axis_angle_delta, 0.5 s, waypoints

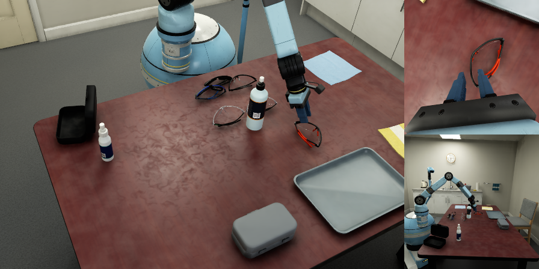R 578 659 813, 1 41 -91, 99 -14 -5, 30. Camera 1795 603 1819, -69 -19 -70, -30 95 3

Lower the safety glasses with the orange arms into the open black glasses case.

position: -0.2 0.5 -2.6; rotation: 0.65 -0.21 0.73 0.6
